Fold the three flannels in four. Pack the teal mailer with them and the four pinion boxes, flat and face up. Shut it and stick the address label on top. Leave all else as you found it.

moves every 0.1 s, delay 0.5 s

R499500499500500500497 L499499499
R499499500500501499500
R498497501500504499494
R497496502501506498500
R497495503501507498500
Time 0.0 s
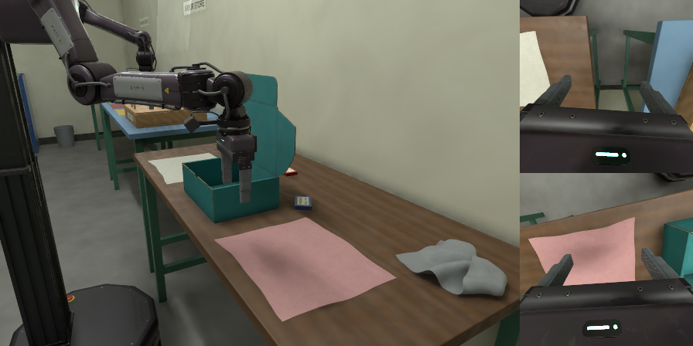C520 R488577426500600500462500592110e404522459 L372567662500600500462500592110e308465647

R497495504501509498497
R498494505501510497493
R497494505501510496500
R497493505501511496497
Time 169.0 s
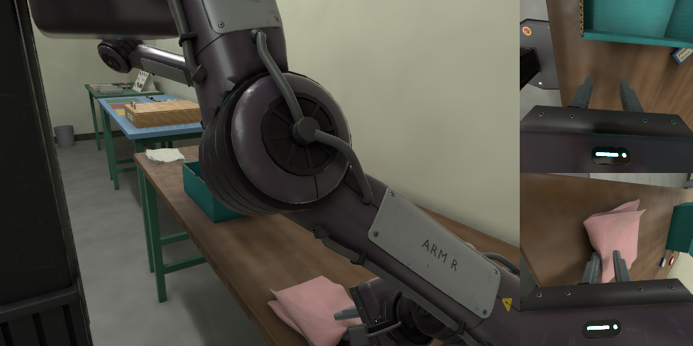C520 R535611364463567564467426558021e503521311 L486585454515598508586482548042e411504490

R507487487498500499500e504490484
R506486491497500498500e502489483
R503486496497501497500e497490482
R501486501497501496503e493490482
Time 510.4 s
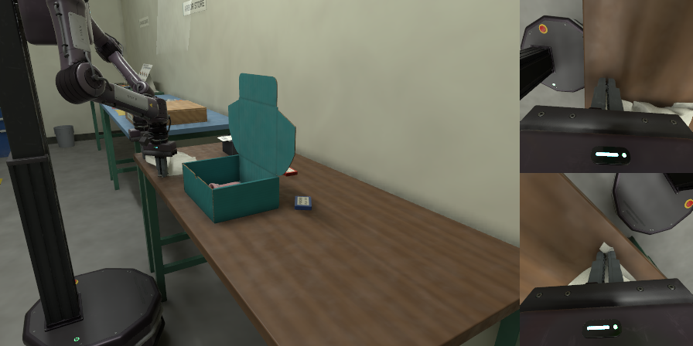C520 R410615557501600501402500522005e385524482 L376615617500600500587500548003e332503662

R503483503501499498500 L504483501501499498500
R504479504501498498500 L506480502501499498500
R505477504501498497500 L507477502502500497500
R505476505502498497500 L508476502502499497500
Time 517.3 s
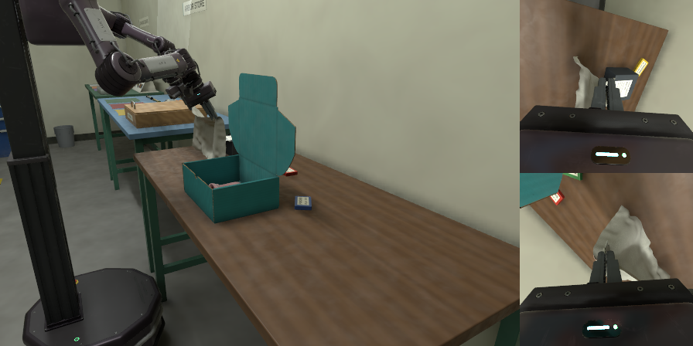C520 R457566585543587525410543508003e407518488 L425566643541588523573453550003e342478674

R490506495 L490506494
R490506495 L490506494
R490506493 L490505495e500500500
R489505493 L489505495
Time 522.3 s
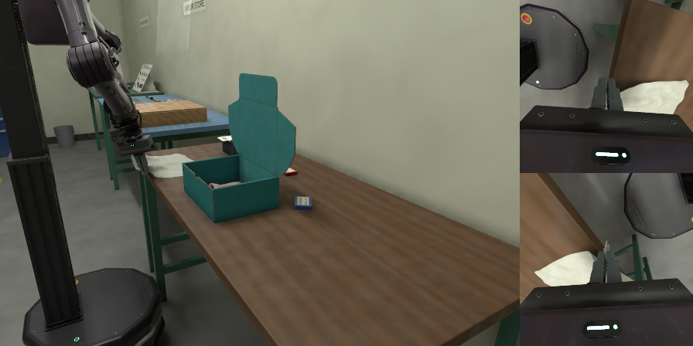C520 R397610552518598510402518503003e400512468 L365610609518598510581479555003e331497667

hold
R499499499
hold
hold
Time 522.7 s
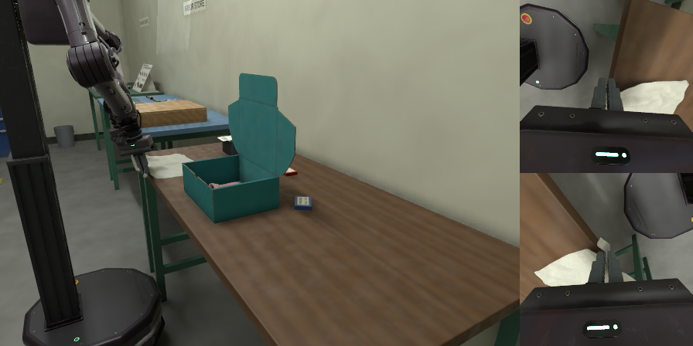C520 R397610552518598510402518502005e400512468 L365610609518598510581479555003e331497667

hold
hold
hold
hold
hold
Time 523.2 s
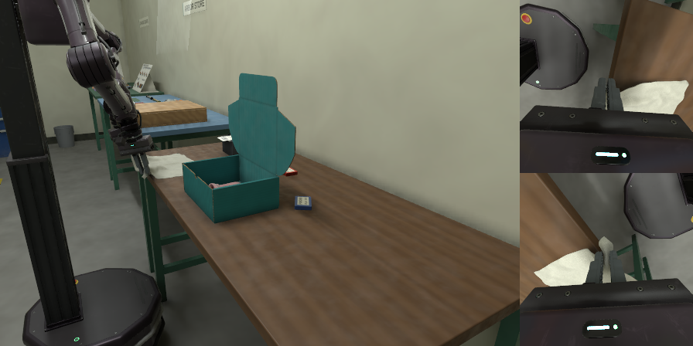C520 R397610552518598510402517502010e400512468 L365610609518598510581479555003e331497667

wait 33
R499500500500500500510
hold
R499499499
hold
R499500499501500499511
R499500499
R499499498500500500505
R499497498
R498495496500500500505
R497491494
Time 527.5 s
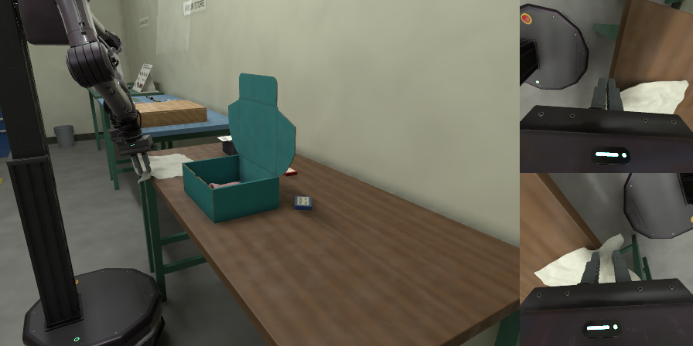C520 R397609552518598510402518503027e400512468 L365610609518598510581479555003e331497667

R496488493500500500504
R497488494
R498490495
R500492498500499500500
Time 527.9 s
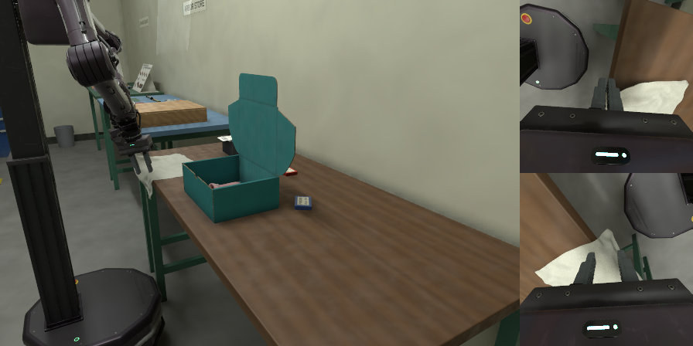C520 R396609551518598510402518503040e400512468 L365610609518598510581479555003e331497667

R502494500499497500500
R504494503498495501500
R506495506498493502500
R509496507498491502500
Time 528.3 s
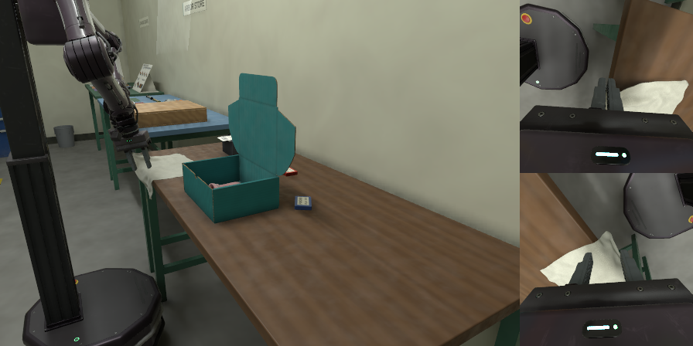C520 R395604548518598510402518503044e401509464 L365610609518598510581479555003e331497667

R512496508497489502500
R513496509497488502500
R513497508497487502500
R514497508496487502500
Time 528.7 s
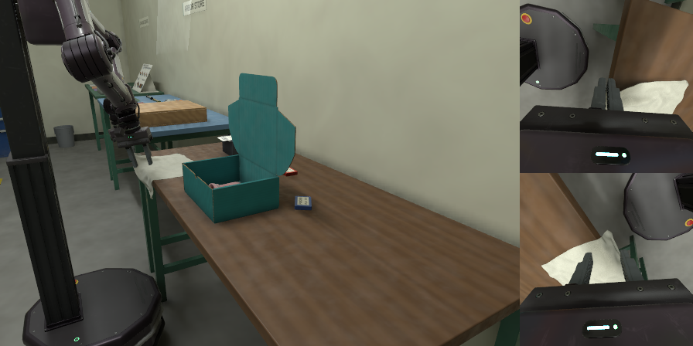C520 R397601549516598510401517497044e400508463 L365610609518598510581479555003e331497667

R514496509496487503500
R513497509497488503500
R511498507497489502500
R509498506497491501500
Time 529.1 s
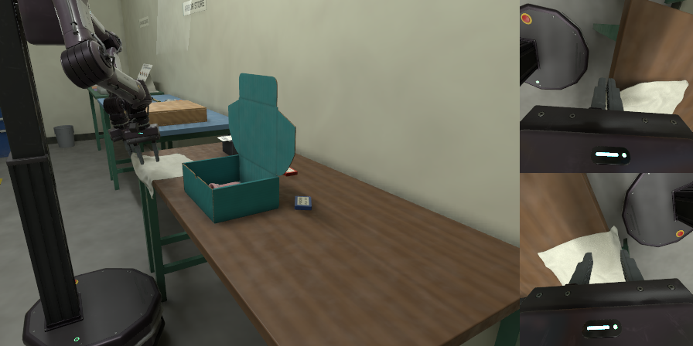C520 R403600553512599508403513479044e398512467 L365610609518598510581479555003e331497667

R507498505498493501500
R504498502499495501500
hold
hold
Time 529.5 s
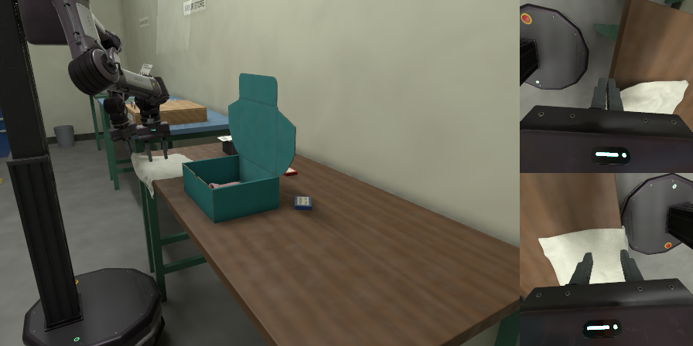C520 R409599557506600505409507460044e398517474 L365610609518598510581479555003e331497667

R500506500499501501500
R501514500499502501500
R502519499499503502500
R503521498499503502500
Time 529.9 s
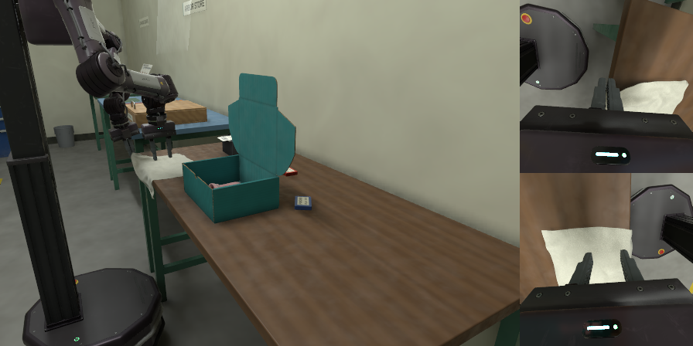C520 R412598558504600503413505451044e400519480 L365610609518598510581479555003e331497667

R501520499499502502500
R501517499499502501500
R500513499
R499510499
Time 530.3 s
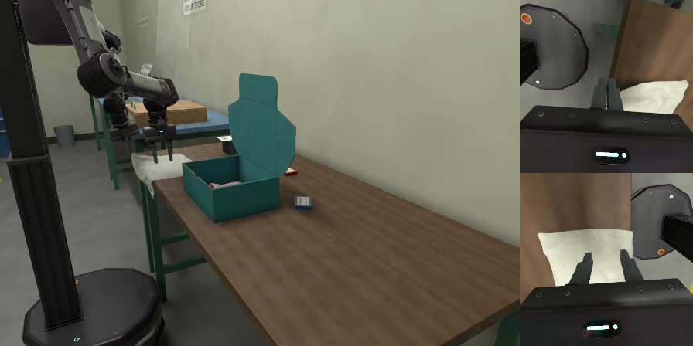C520 R412602558503600501412503453044e400519481 L365610609518598510581479555003e331497667

R499509499
R499508500
R500506500
R499504499
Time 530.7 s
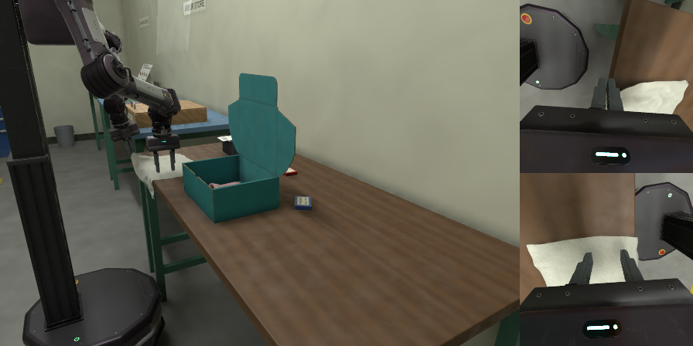C520 R413611558500600499410500456044e400520483 L365610609518598510581479555003e331497667

R499502499
hold
R499501499500500501494 L499499499500500500510
L499499499500500500507
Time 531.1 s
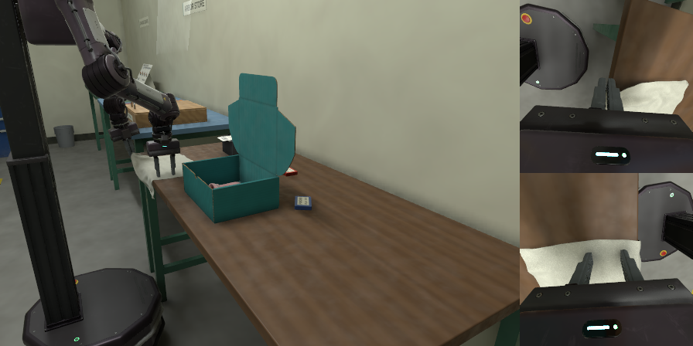C520 R413615558500600499410500456044e401520484 L365610609518598510581479555003e331497667

hold
L499500500
hold
R499501499500500500500
R499501499500500500495 L499499500500500500510
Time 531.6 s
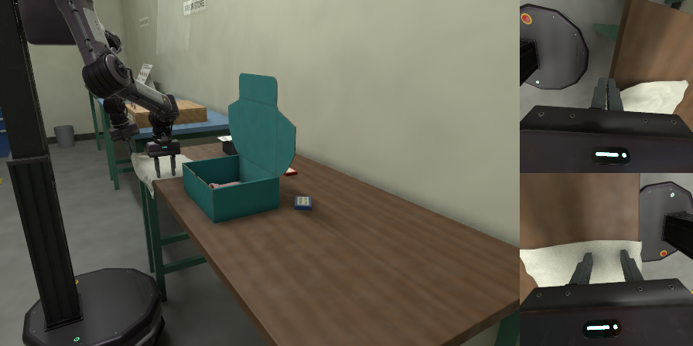C520 R413615558500600500410500456044e401520485 L365610609518598510581479555003e331497667

hold
hold
hold
hold
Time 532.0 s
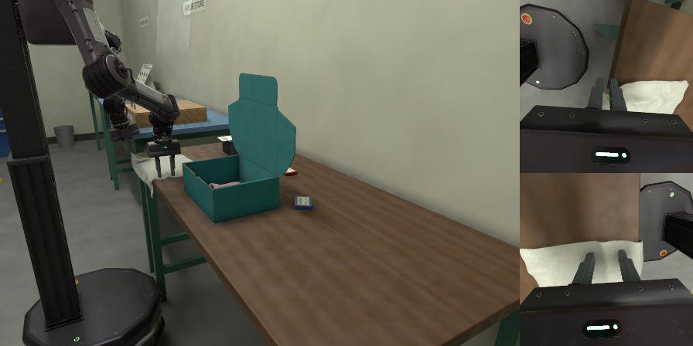C520 R413615558500600500410500456038e401520485 L365610609518598510581480555010e331497667

hold
R499501498500500500494 L499500499500500500510
hold
R498501499500500500490 L498498499500500500505
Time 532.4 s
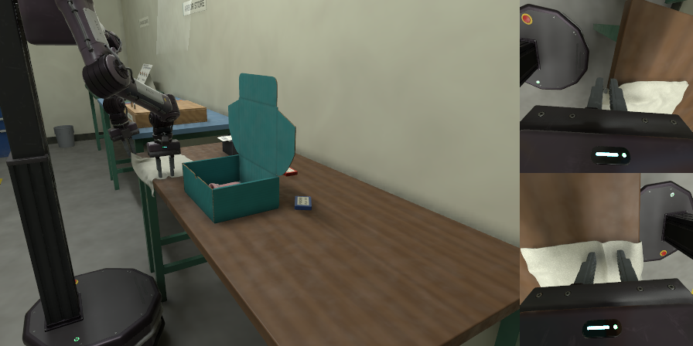C520 R413615558500600500410500456033e401520485 L364610609518598510581480555016e331497667

L497496499e502497502
R499501499500500500493 L496494499500500500505
L494490499
R499501498500500500494 L493488499501500500504
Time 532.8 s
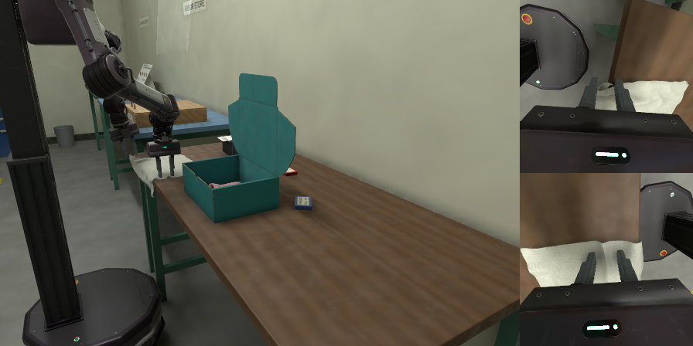C520 R413615558500600500410500456033e401520484 L364610609518598510581480555030e331497667

L494489499
R499501499500500500497 L497490499
L501491500499500500500
R499501499500500500495 L505493501499501501500
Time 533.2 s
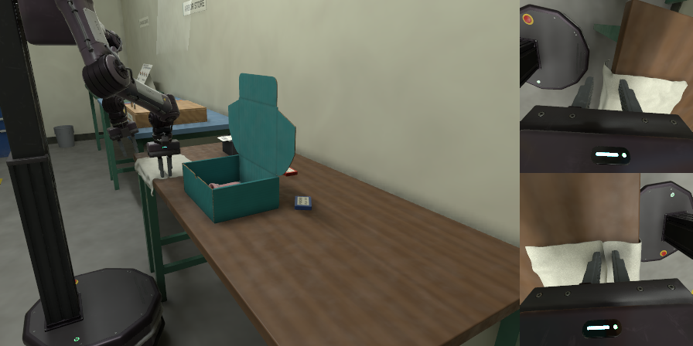C520 R413615558500600500410500456016e401520484 L363608609518598510581480555040e331496667

L510495501499502502500
L514495502499502503500
L518495503499502503500
L520496502498502504500
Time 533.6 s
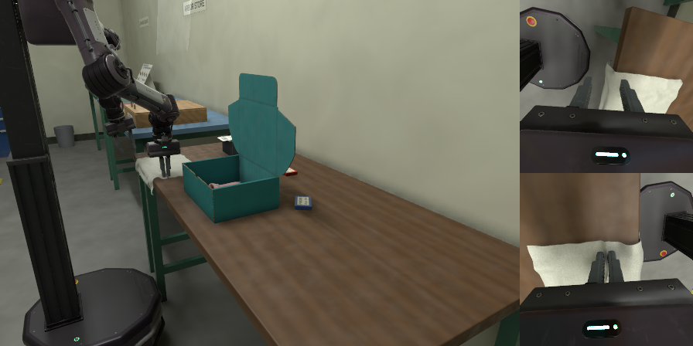C520 R413615558500600500410500456006e401520484 L361603609518598510581479555044e329494669

L521496503498502504500
L521496503498502504500e518499496
L520496503498502504500
L519497503498503504500
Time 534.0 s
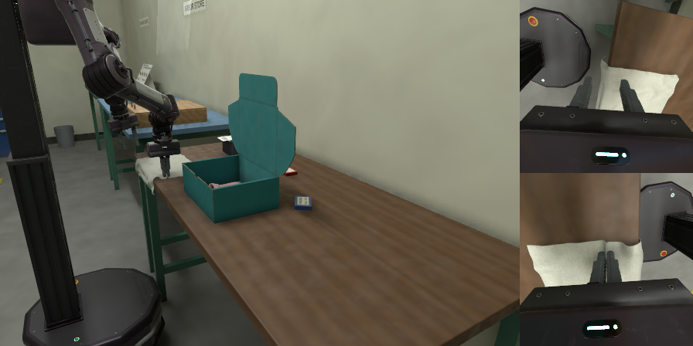C520 R413615558500600500410500456002e401520484 L366601610515598508583483553044e329494669

L515497502499502503500
L511497501499501502500
L505498501
hold
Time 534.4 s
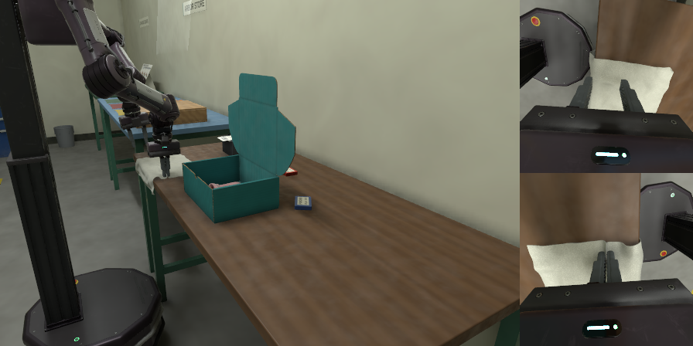C520 R413615558500600500410500456002e401520484 L375599611510599505585489551044e335494668

hold
hold
hold
L500501501
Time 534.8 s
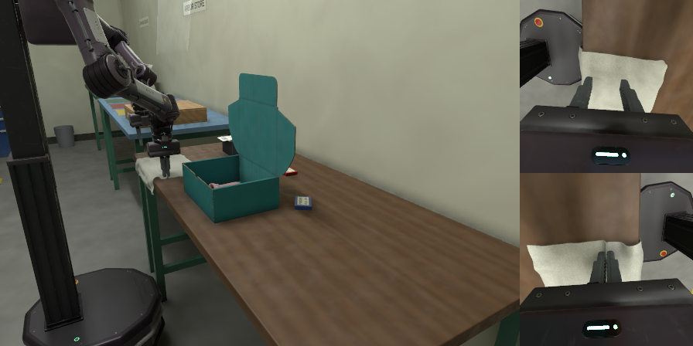C520 R413615558500600500410500456002e401520484 L382598612505600502587494549044e340494666

hold
hold
hold
L499506500500501501500
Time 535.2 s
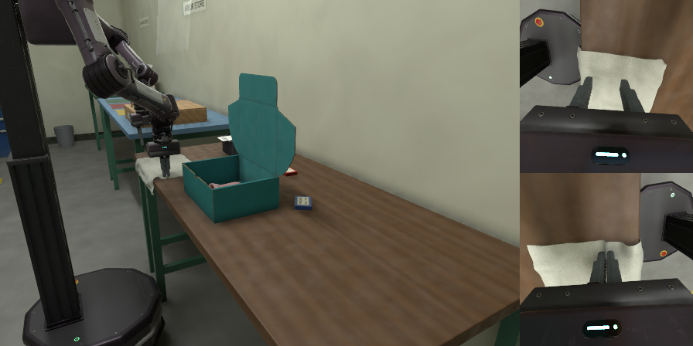C520 R413615558500600500410500456002e401520484 L383598612505600502587495549044e340494666

L499513501500501502500
L499518501499501502500
L499521501498501502500
L498520501499501502500
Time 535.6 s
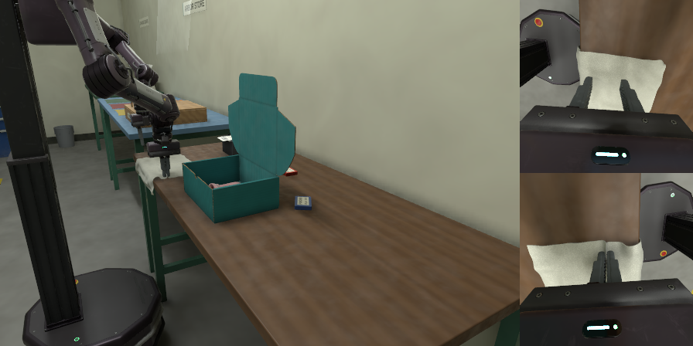C520 R413615558500600500410500456002e401520484 L383598613505600502587495549044e340494666

L498517500499500502500
L499514499
L499511500
L499509500
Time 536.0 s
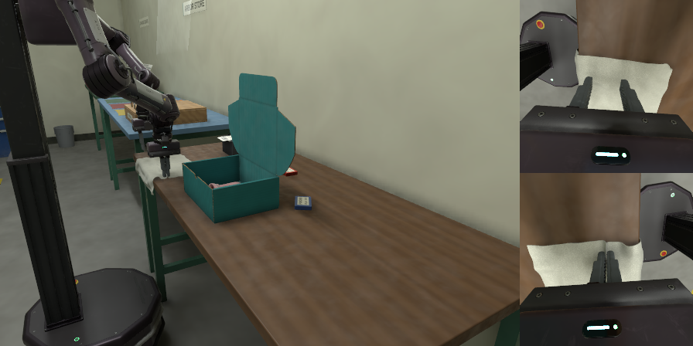C520 R413615558500600500410500456002e401520484 L383605613502600501588498547044e341496665

L500507499
L500506499
L499505500
L499502500
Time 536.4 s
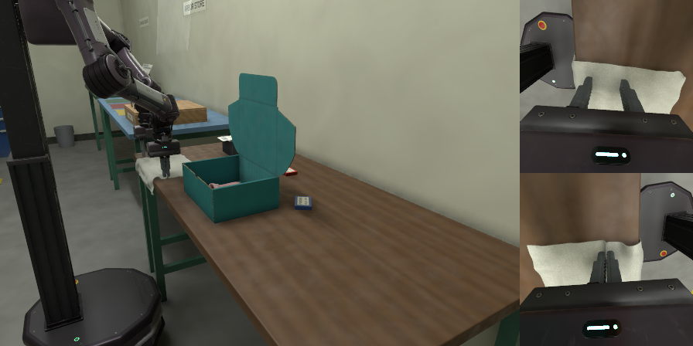C520 R413615558500600500410500456002e401520484 L382612613499600500588501547044e342499662

hold
L499502500500500500494
hold
hold
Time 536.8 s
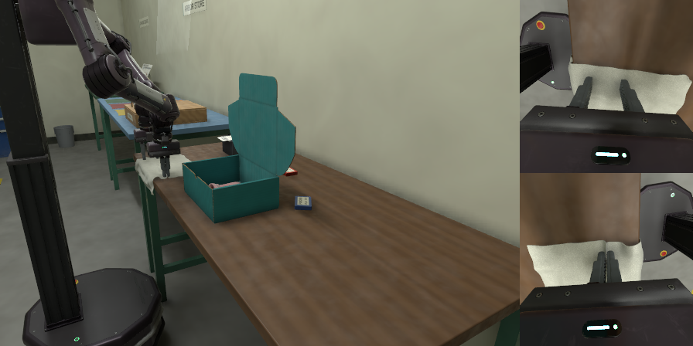C520 R413615558500600500410500456002e401520484 L382615613500600500588500547044e343501660

hold
hold
hold
L499502500500500500494
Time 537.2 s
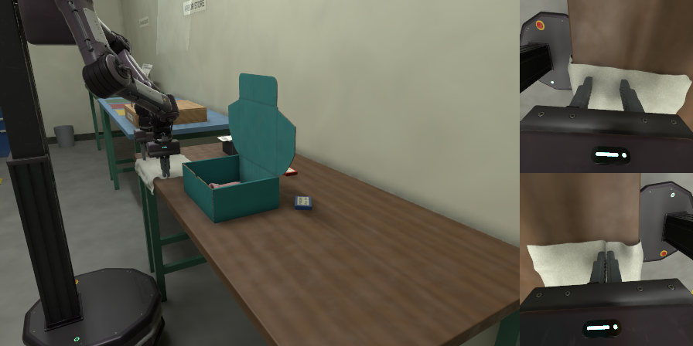C520 R413615558500600500410500456002e401520484 L382615613500600500588500547044e343501660

hold
hold
hold
L499502500500500500494
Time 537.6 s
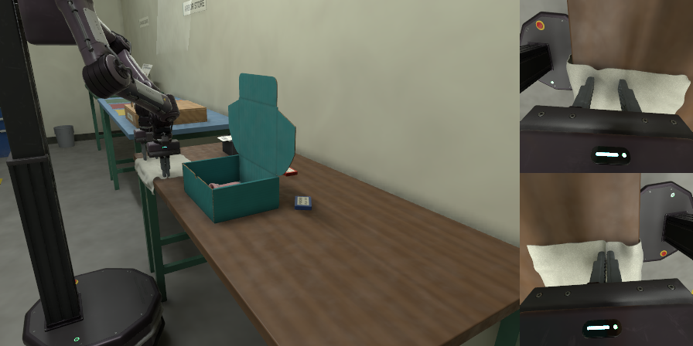C520 R413615558500600500410500456002e401520484 L383615613500600500588500547038e343501660

hold
hold
hold
L498502500500500500495
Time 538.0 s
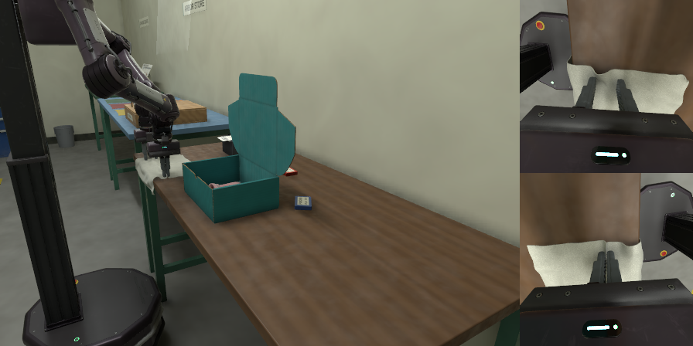C520 R413615558500600500410500456002e401520484 L383615613500600500588500547032e343501660

hold
hold
hold
L498502500500500500494
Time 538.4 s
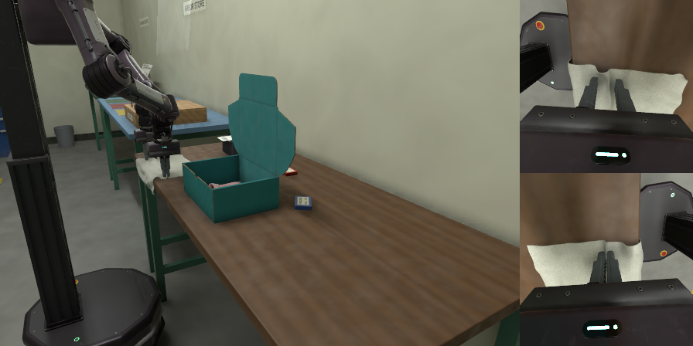C520 R413615558500600500410500456002e401520484 L383615613500600500588500547027e343501660

hold
hold
hold
L499502500500500500494
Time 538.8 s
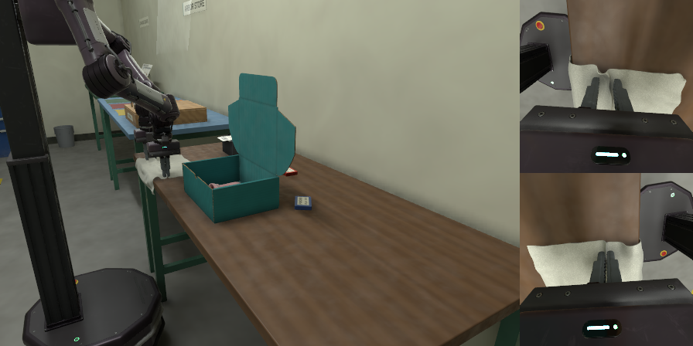C520 R413615558500600500410500456002e401520484 L383615613500600500588500547022e343501660

hold
hold
hold
L498502500500500500496
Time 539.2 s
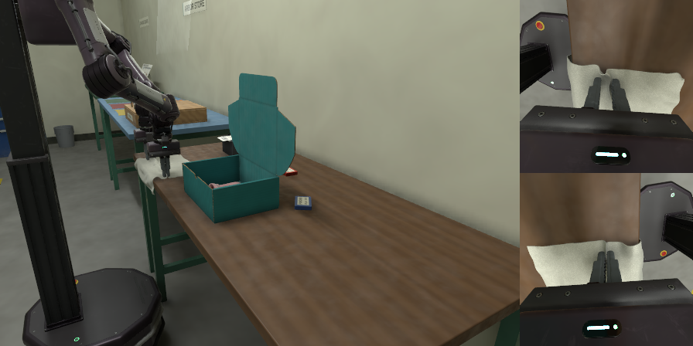C520 R413615558500600500410500456002e401520484 L383615613500600500588500547016e343501660

hold
hold
hold
hold
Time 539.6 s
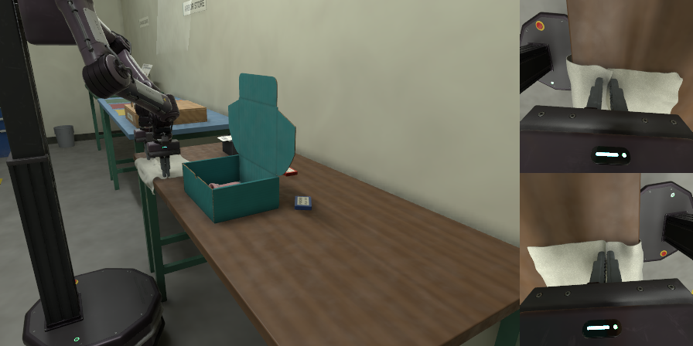C520 R413615558500600500410500456002e401520484 L383615613500600500588500547011e343501660

hold
hold
hold
hold
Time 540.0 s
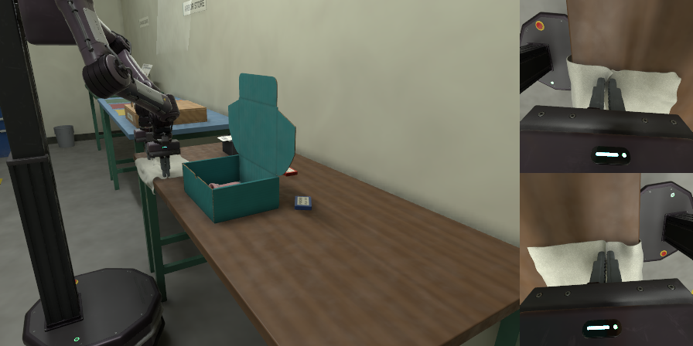C520 R413615558500600500410500456002e401520484 L383615613500600500588500547006e343501660

hold
hold
hold
hold
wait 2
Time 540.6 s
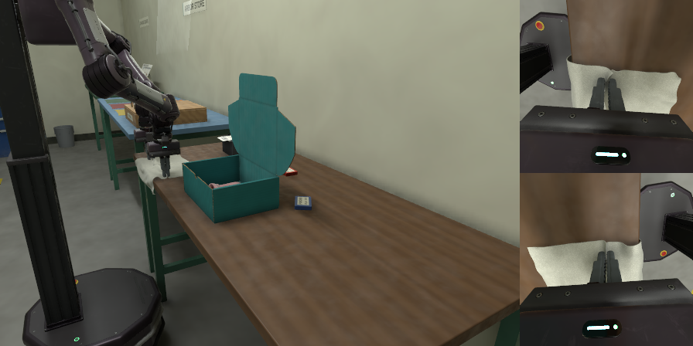C520 R413615558500600500410500456002e401520484 L383615613500600500588500547006e343501660

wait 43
R499500499500499500500 L498501500
R499499499500498500500 L498499500500499500500
R499497499500497500500 L499497500
R499494499500497500500 L499495500500499500495
R499492499501498500500 L499492500500499499500
R500490500501499499500 L499490500e500494505
R500487500501500498500 L500487500501500499500e501493505
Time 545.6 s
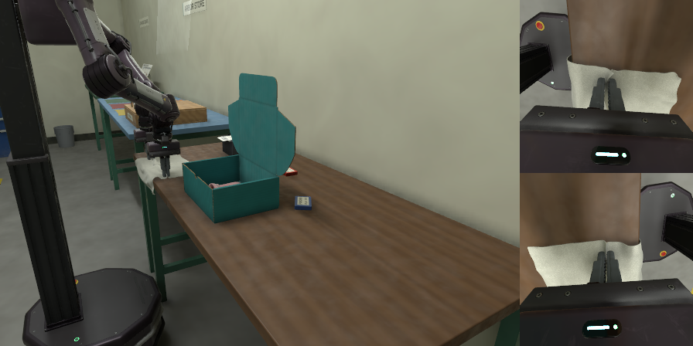C520 R413615558500600500411500455002e401520484 L383615613500600500588500547005e343501660

R500484500501500498500 L501484501501500498500e499493505
R501483500 L500483501e498492506
R501481501501500498500 L500481501501500499500
R501480500 L501480501501500498500
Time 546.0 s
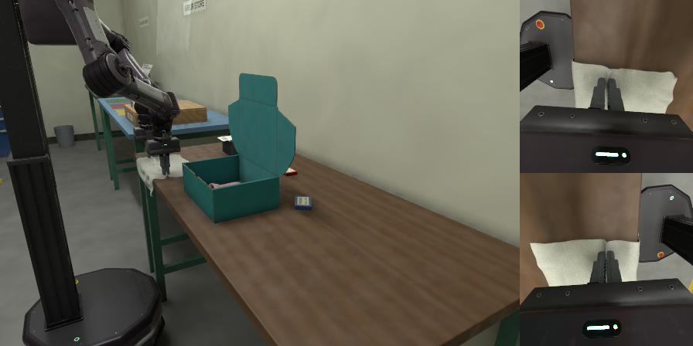C520 R413613558500600500412501452002e402519483 L382613614501600500588499548004e342500661

R501480500 L501480500501500498500
R501482500500500499500 L501481500501500498500
R501483501501500498500 L501482501501500498500
R502482502501500498500 L502483501501500498500
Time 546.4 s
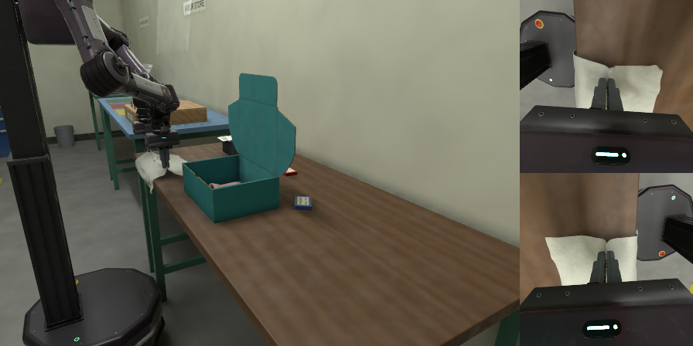C520 R414605558503600502413503452002e401518481 L383606614503600501588497548002e341496664

R503482502501500498500 L503483502502500499500
R504482502501500498500 L504482503502500499500
R505481503501500498500 L506481503501500498500
R507481505501500498500e512498508 L507481503501500498500
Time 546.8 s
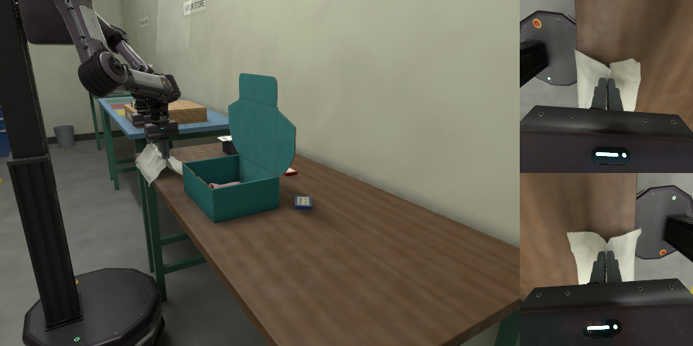C520 R415597559505600503413506452002e401518480 L384597614506600503587494548002e340493667

R508482505501500498500e528489507 L507482504501500498500
R509484504501500498500e535483506 L508484505501500498500
R509487504501500498500e532483506 L509487505501500498500
R509491505501500498500e522487506 L509490505502500498500
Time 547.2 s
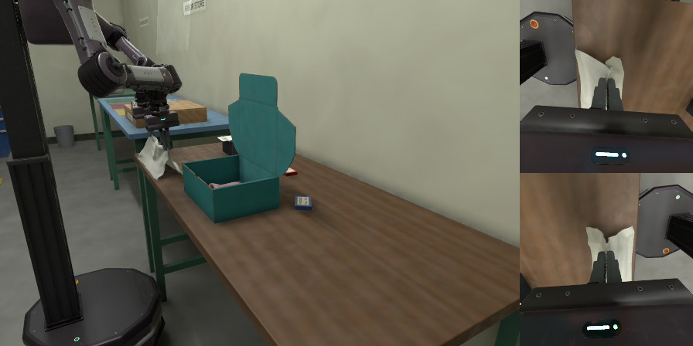C520 R416589560508600505413509452002e400519481 L386589616508600505587490548002e339490669

R509493505501500498500e514491505 L509493505502500498500
R510496506e512492505 L510496506501500498500
R512498507501500498500e514491505 L512498507501500498500
R514499509501500498500e515490505 L515499509501500498500
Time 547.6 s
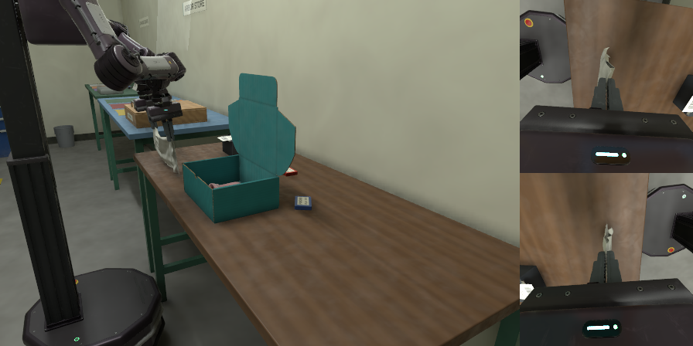C520 R420581562512599506413513452002e410515483 L389582618511599506587487548002e340487670

R517500510502499498500e514490506 L517500510501500498500
R519500511502499498500e510493507 L519500511501500497500
R519499511501500498500e507496509 L520500511501500497500
R520498512501500498500 L521499511501500498500
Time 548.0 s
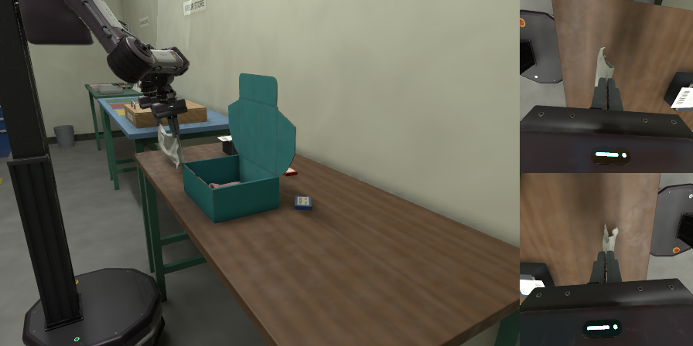C520 R425579565514599508413516452002e418510485 L394579620514599508586484548002e341486671

R521499512501500498500 L521499512501500498500
R522499512502500498500 L522499513502500498500e511496498
R522499513502500498500 L522499513502500498500
R522499513501500498500 L522499512501500498500
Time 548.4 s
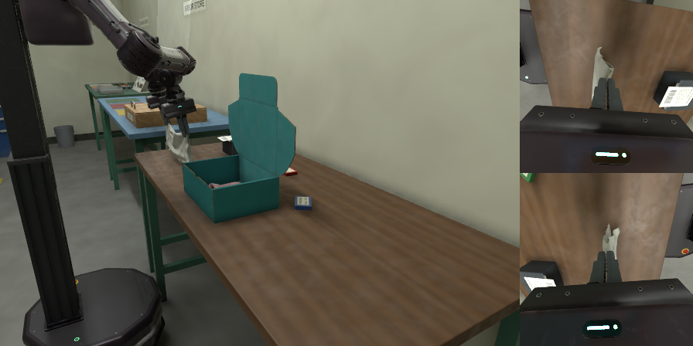C520 R434579569517598509414519452002e423506487 L403580625517598509586480548002e342485671

R521499512501500498500 L521499512501500498500
R520499512501500498500 L519499511501500498500
R518499511501500498500 L518498510501500498500
R516499509501500498500 L517499510
